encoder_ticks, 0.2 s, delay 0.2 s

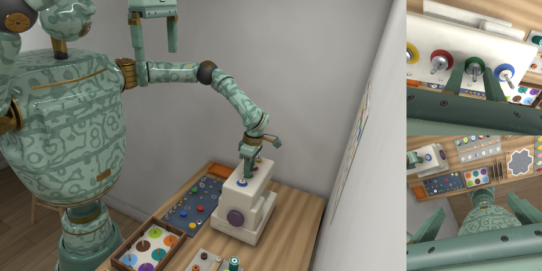R joints 149 -1 -104 57 -90 137 -172, 382 11 712, 6 0 -100, 0 -100 0, 110. L joints 97 43 -113 75 122 -83 54, 541 326 254, 1 -1 -100, 1 -100 1, 34. Torso joints 429. Base. Camera 801 -520 847, -42 78 -46, 87 50 4
3744,2042,866,2698,1020,3609,86,110,3149,2541,762,2897,3440,1100,2661,34,429,0,0,2048

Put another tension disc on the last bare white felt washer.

3744,2041,866,2698,1020,3609,87,110,3251,2606,762,3024,3486,1010,2744,31,429,0,0,2048
